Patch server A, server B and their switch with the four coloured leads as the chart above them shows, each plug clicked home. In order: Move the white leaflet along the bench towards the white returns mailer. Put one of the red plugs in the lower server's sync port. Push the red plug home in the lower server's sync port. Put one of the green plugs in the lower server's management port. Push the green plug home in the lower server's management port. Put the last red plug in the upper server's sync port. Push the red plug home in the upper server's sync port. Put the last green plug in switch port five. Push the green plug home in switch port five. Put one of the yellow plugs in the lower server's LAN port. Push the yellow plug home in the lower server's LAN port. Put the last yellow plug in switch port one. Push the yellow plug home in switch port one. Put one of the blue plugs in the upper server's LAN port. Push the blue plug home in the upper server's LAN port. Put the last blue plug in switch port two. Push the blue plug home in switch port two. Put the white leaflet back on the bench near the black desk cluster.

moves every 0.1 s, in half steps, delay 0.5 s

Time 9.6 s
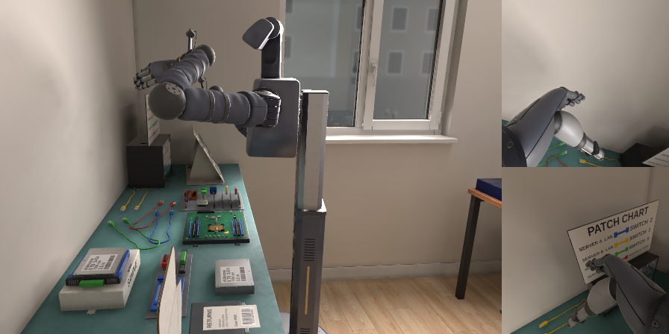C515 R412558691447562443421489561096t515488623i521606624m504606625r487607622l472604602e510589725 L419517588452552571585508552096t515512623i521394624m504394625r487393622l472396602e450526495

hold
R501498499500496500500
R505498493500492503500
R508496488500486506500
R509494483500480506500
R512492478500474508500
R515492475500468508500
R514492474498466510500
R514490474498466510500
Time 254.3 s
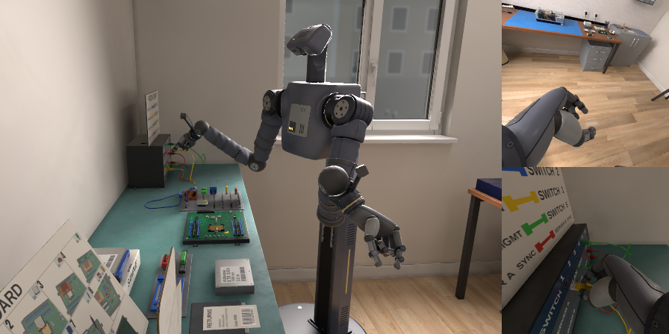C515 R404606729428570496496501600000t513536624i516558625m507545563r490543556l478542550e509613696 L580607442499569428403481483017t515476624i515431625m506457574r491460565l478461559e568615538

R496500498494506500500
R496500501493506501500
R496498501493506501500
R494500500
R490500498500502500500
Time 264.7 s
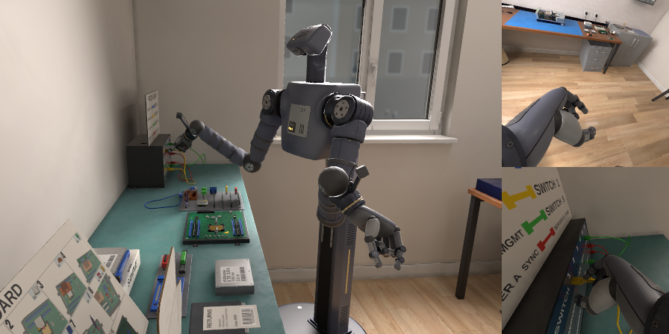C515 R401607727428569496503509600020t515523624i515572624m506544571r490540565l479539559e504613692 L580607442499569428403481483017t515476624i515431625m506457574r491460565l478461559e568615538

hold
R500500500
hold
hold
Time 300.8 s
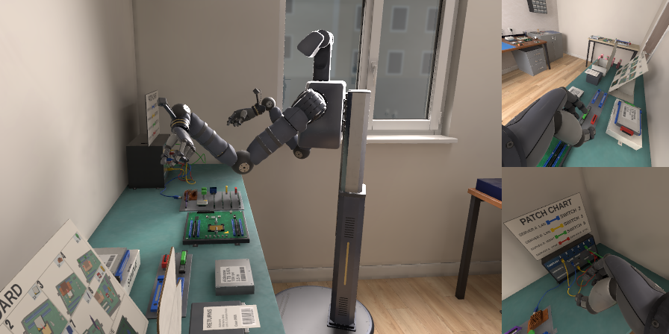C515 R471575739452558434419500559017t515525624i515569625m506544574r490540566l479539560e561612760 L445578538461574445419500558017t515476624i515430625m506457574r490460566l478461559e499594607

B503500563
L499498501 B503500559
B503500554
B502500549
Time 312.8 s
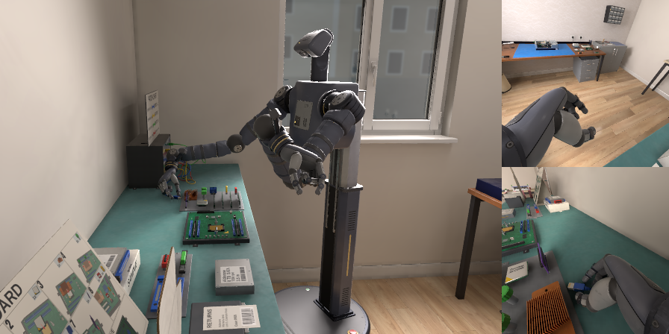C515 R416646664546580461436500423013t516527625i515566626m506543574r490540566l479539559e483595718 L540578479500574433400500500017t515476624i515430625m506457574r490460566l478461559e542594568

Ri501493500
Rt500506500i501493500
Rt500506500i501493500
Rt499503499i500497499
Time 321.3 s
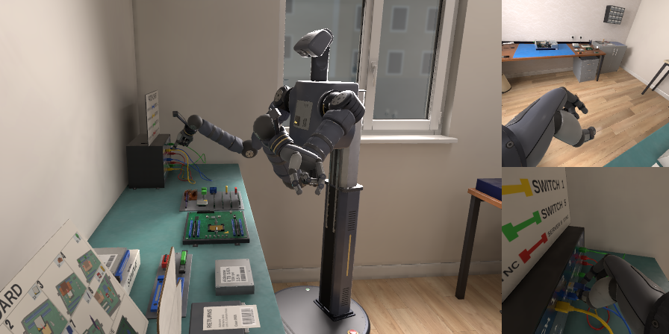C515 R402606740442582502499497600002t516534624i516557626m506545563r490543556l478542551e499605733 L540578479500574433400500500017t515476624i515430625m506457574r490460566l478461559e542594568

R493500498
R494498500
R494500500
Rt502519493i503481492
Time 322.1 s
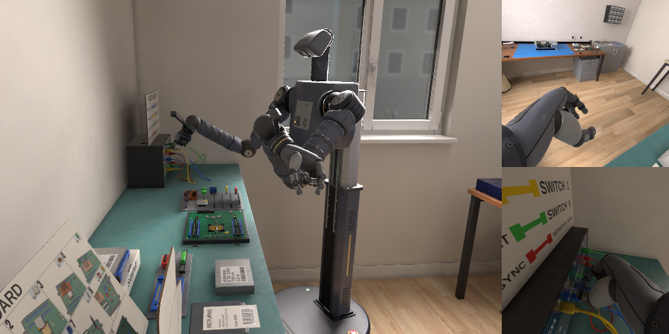C515 R399606740442582501498497600002t515534624i516558626m506545563r490543556l478542551e498604732 L541578479500574433400500500017t515476624i515430625m506457574r490460566l478461559e542594568

Rt505532485i507468483
hold
R493502498
R490502498
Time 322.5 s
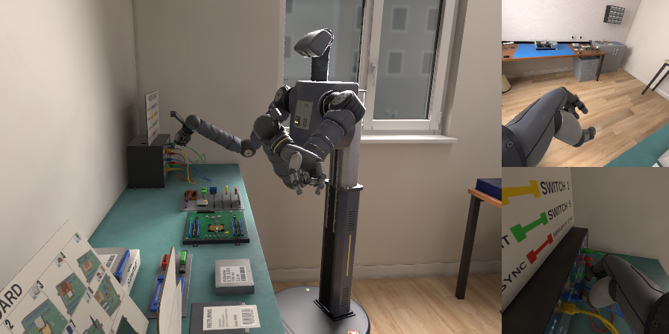C515 R399606740442582501498497600001t515535624i516557625m506545563r490543556l478542551e497604732 L540578479500574433400500500017t515476624i515430625m506457574r490460566l478461559e542594568

R489502497
R487502495
R485502495
R485502495
R483502494
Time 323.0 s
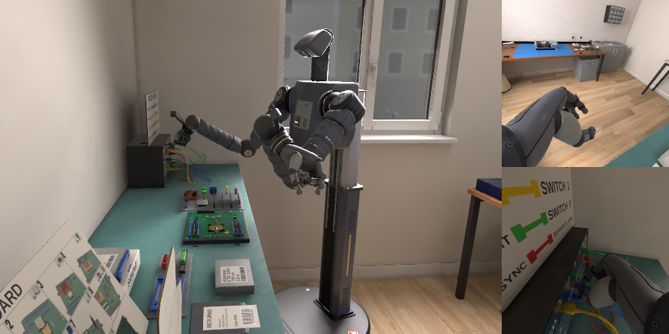C515 R399606740442582501498497600001t515535624i516557625m506545563r490543556l478542551e497604732 L541578479500574433400500500017t515476624i515430625m506457574r490460566l478461559e542594568

R482504492
R479504492
R479504492t509530486
hold
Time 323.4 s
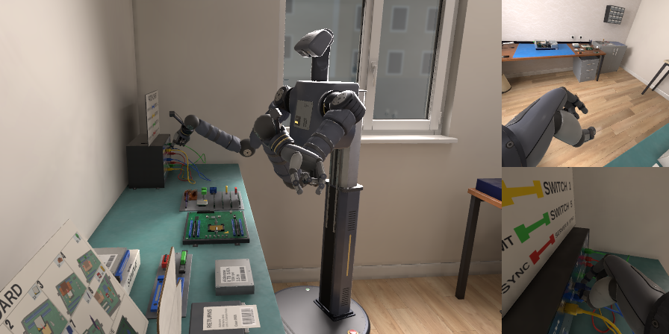C515 R398606739442582502498496600001t514536624i516558626m506545563r490543556l478542551e496603731 L541578479500574433400500500017t515476624i515430625m506457574r490460566l478461559e542594568

Rt508530486
R482506495
hold
R483506494
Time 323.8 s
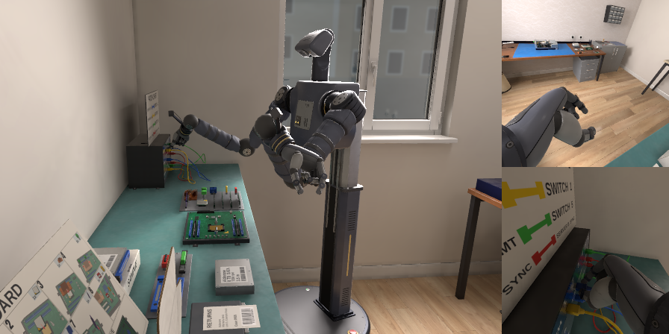C515 R397605739442582502498497600000t511537623i516558626m506545563r490543556l478542551e495603730 L541578479500574433400500500017t515476624i515430625m506457574r490460566l478461559e542594568

Rt507523491i505474488
R489506497t503508498i502490497
R493506498t500499500i500501500
R499506501t501497500i500501500
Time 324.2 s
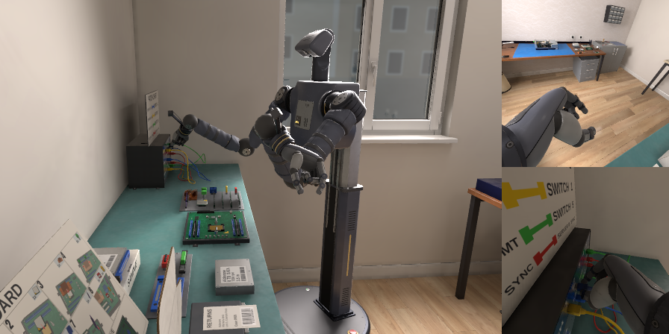C515 R396605739442582502498497600000t509537623i516559626m506545563r490543556l478542551e494603730 L541578479500574433400500500017t515476624i515430625m506457574r490460566l478461559e542594568

R503504503t501496500i500502499
R506502503t501496500i500503499
R506500503t502489501i499510499m500499505r500498504l501498503 L500498500
Rt504491501m500499504r500499503l501497504
Rt504493501i499506500m500499508r500498507l501499504 L499500501
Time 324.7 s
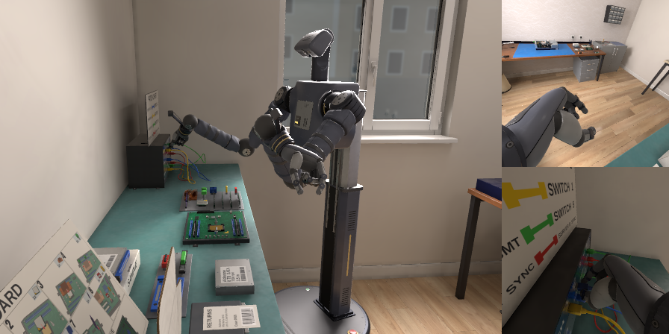C515 R396605739442582501498497600002t509536623i516561626m506545563r490543556l478542551e495603730 L541578479500574433400500500017t515476624i515430625m506457574r490460566l478461559e542594568

R504500499t503497501i500501500r500499504l501498503e502500509
R510502496m500500503r500500504l501498503
R513502496t501499500m500500502r500500502l501498503 L503500500
R513500493t501499500i500499500m500500502r500500502l500500502 L504500499
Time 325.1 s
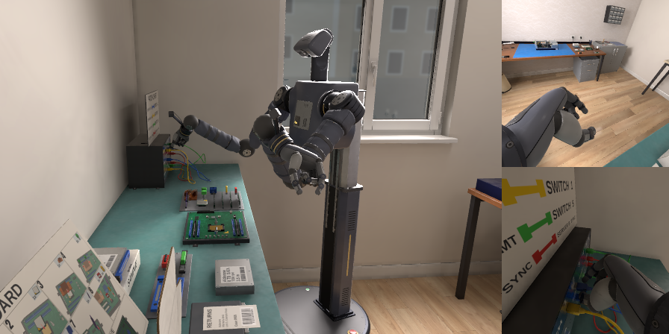C515 R397606739442581501497497600012t511529623i515567625m506544565r490542558l478541552e496603731 L540578479500574433400500500017t515476624i515430625m506457574r490460566l478461559e542594568

R512500495r500500502
R512502495m500500502r500500502l500501501
R513502496m500501502r500499501
R511502498r500499501l500500501
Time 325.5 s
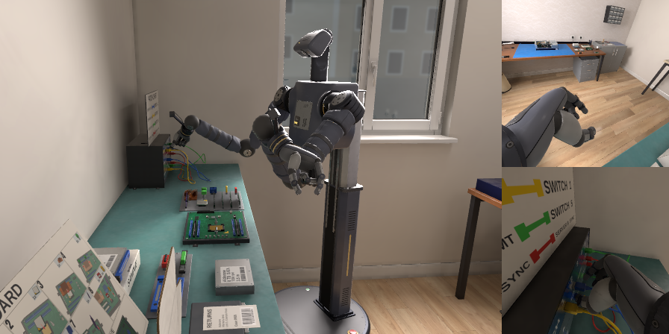C515 R398606739442581501497497600018t514524624i515571625m506543571r490541563l479538557e497604732 L540578479500574433400500500017t515476624i515430625m506457574r490460566l478461559e541594568

R507500499
hold
Rt499500500
hold
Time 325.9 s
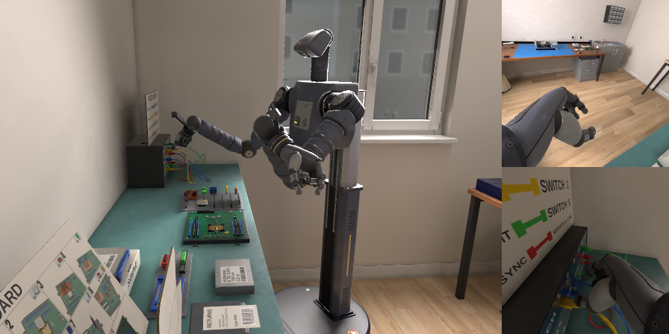C515 R401606738442581501497497600018t515524624i515570625m507543573r490541565l479539559e498605732 L540578479500574433400500500017t515476624i515430625m506457574r490460566l478461559e542594568

Rt499504500i500496500
Ri500495500
Rt499504500i500495500
Rt500504500i500495500
Rt500504500i500495500
Rt500504500i500494500
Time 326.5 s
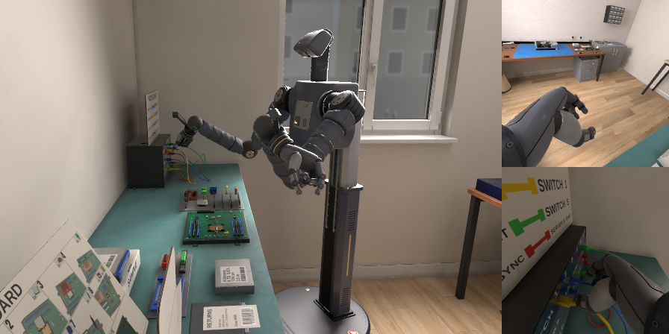C515 R402606738442581501498497600018t516524624i515570625m507544574r490540566l478539559e499606732 L540578479500574433400500500017t515476624i515430625m506457574r490460566l478461559e542594568

Rt500504500i501494500
Rt500504500i501494500
Rt500504500i501493499
Rt500504500i501492499
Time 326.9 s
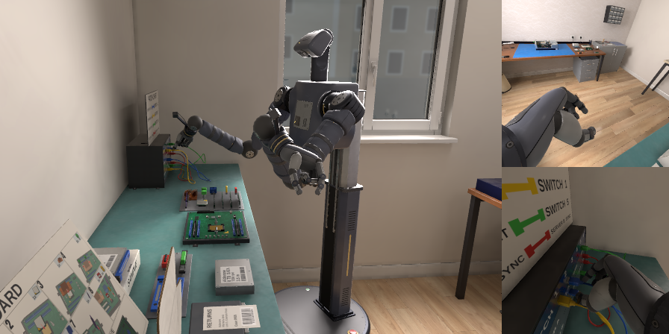C515 R402606738442582501498497600011t515528624i515565626m507544574r490540566l478539559e499606732 L540578479500574433400500500017t515476624i515430625m506457574r490460566l478461559e542594568

Rt500504500i501493499
Rt500504500i501493499
Rt500504500i500498499
Rt500504500
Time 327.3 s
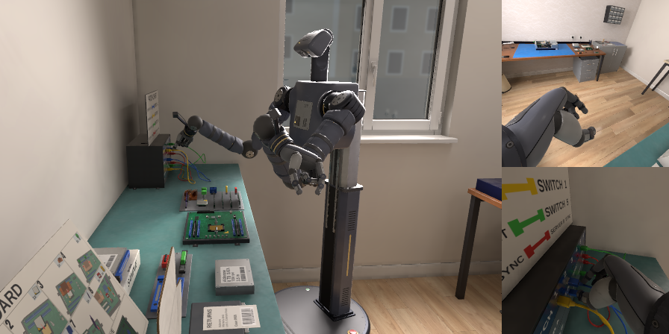C515 R402606738442582501498497600004t515533624i516561626m507544574r490540566l478539559e499606732 L540578479500574433400500500017t515476624i515430625m506457574r490460566l478461559e542594568

Rt500504500
R500502497t500505500
Rt500505500
Rt500505500
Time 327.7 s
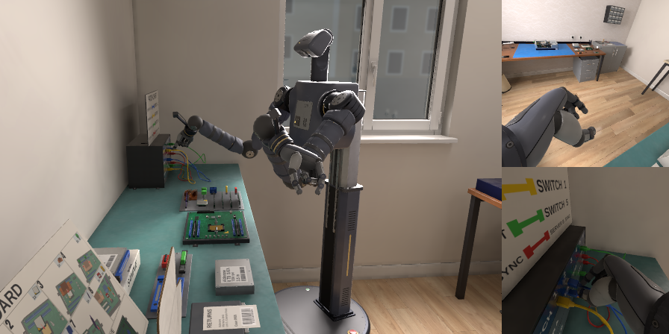C515 R402606738442581501498497600000t515538624i516557626m507544574r490540566l478539559e499606733 L540578479500574433400500500017t515476624i515430625m506457574r490460566l478461559e542594568

Rt500506498i501491498
Rt502517492i504478492m500500497r500500498l501501498
R499502501t504531485i507464483r500500497
Rt504537482i508462480m500500497l501501497
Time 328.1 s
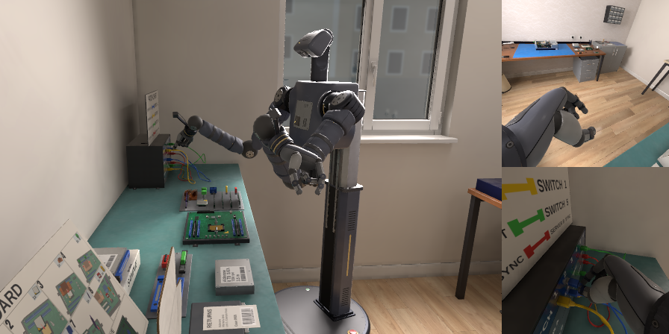C515 R402606738442581501498497600000t515542625i516559626m507544574r490540566l478539559e500606732 L540578479500574433400500500017t515476624i515430625m506457574r490460566l478461559e542594568

Rm500500497r500500497
Rm500500497r500500497l500500498
Ri508462480m500500497l500500498
Rm500500497r500500497l500500498
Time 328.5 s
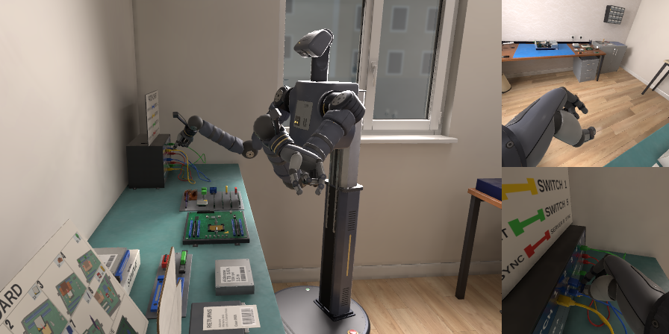C515 R402606738442581501498497600000t515543625i516559627m507544574r490540566l478539559e500606732 L540578479500574433400500500017t515476624i515430625m506457574r490460566l478461559e542594568

R497500497t504536481m500500497l500501498
R496500496t504537481m500500497r500501497l500501498
R492502494i508462479m500500497l500501498
R489502494m500500497r500501498l500501498
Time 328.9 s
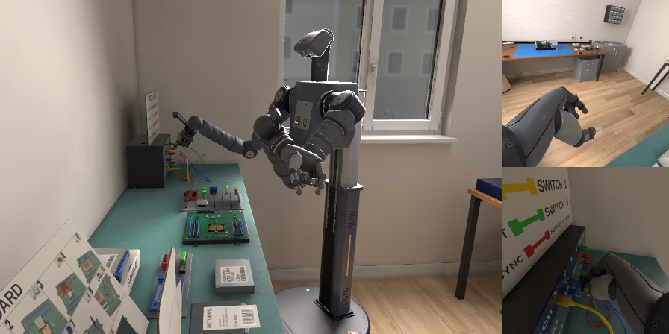C515 R402606738442581501498497600000t515544625i516558627m507544569r490540562l479540556e500606732 L540578479500574433400500500017t515476624i515430625m506457574r490460566l478461559e542594568

R486502494m500501498
R483502494r499501498l500501499
R480502493
R479502495r499501499
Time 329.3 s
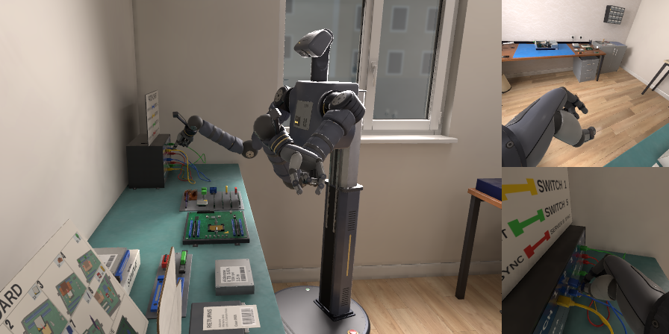C515 R402606738442582502498497600000t515544625i516557627m507544566r490540559l479541553e499606732 L540578479500574433400500500017t515476624i515430625m506457574r490460566l478461559e542594568

R476502495r500501499
R471502494
R469502493
R466502493r500501500
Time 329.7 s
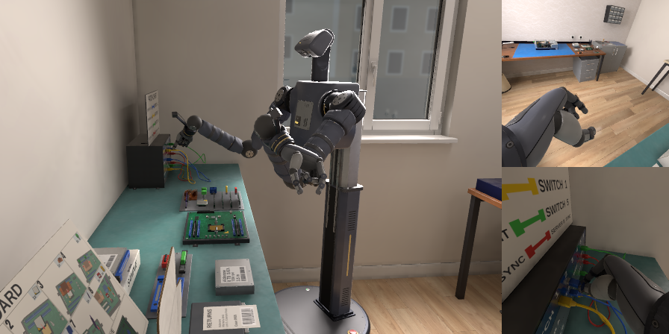C515 R401606737443582502498497600000t515544625i516557627m507545563r490542556l478542551e498605731 L541578479500574433400500500017t515476624i515430625m506457574r490460566l478461559e542594568

hold
R468504492
R473504492
R476504492
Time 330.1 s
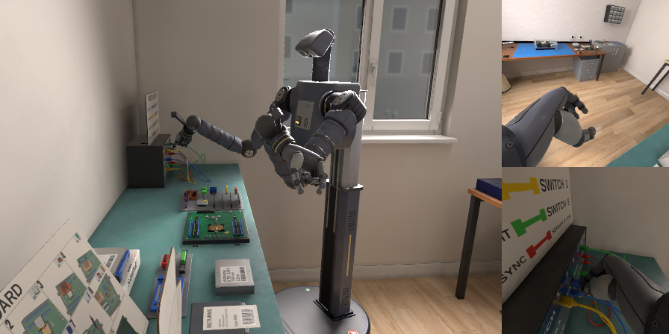C515 R401606737443582502499497600000t515544625i516557627m507545563r490542556l478542551e497604731 L542577479500574433400500500017t515476624i515430625m506457574r490460566l478461559e542594568

hold
Rt504536482i508462480
R482506492t503524489i505472487m500500502r500499502l500499501
R490506495t501500497i502494496m500500504r500499504l501497503
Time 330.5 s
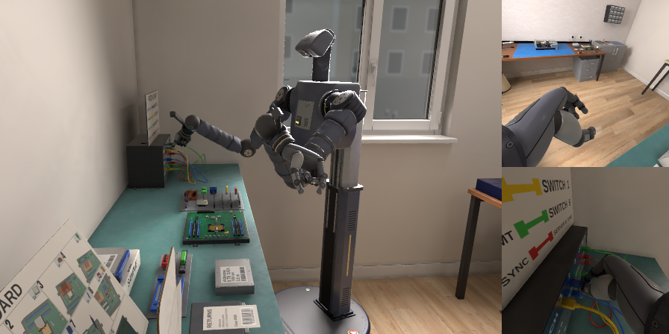C515 R400606738443582502499497600000t515544625i516557627m507545563r490543556l478542551e496604730 L541577479500574432400500500017t515476624i515430625m506457574r490460566l478461559e542594568

R494506497t500483499i500510498m500499506r500496507l501498505
R499506499t500480499i499512499m500499508r500498508
R501502499t500480500i499512499l500500503
R504500502t500491500i499509500m500499504 L500500500
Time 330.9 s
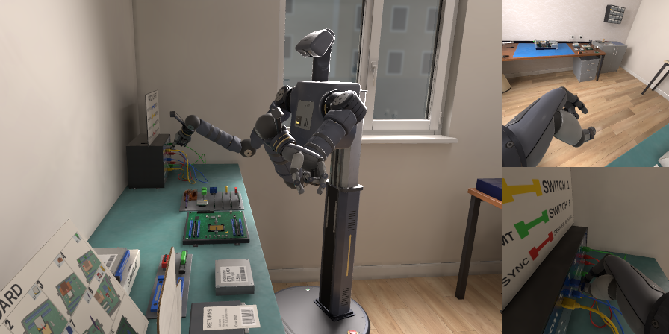C515 R400606738443582502499496600000t515544625i516557627m507545563r490543556l478542551e496604730 L542577479500574432400500500017t515476624i515430625m506457574r490460566l478461559e542594568

Ri500502500m499500502l500500502 L500498503
R503498503t499496501i500499500r500500501
R500498500i500497501m500500501l500500502 L499500499
R499492499t499500500i500498500e500490506 L500494497e500492500
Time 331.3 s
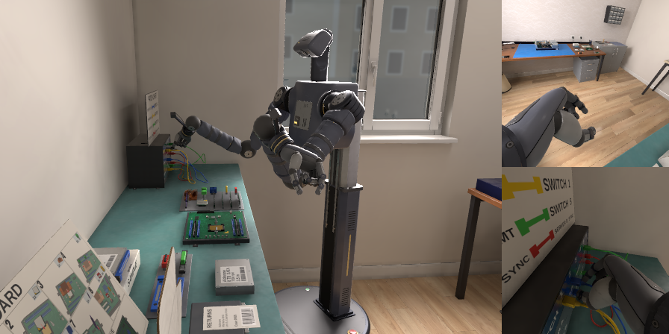C515 R400607737442582501497497600011t515529624i515567625m507544571r490540564l479540556e498605731 L540578479500574433400501500017t515476624i515430625m506457574r490460566l478461559e542594568

R499480499t500501500i500498500e500478506 L501480499e501480499
R500466500e500466503 L503466500e501468499
R501456499l501499501e499460499 L504456502e500460497
R501448499e496456498 L503450500e497454497
